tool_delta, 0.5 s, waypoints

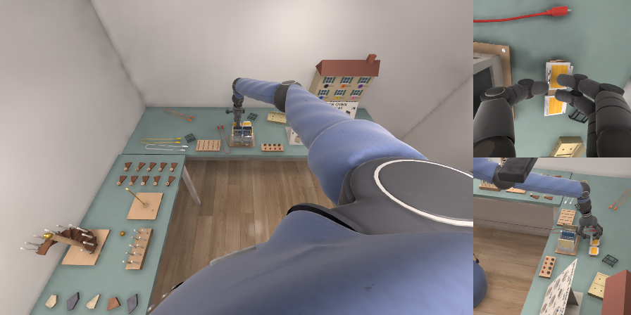R 5 887 1013, -1 98 22, -5 -22 97, 11, tips 0 -17 158, 15 16 160, -15 16 160. Base. Camera 937, 0 80 61, 100 0 0

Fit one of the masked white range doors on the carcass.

R504494524500500500501t500501500i500500500m500500500 B500500500
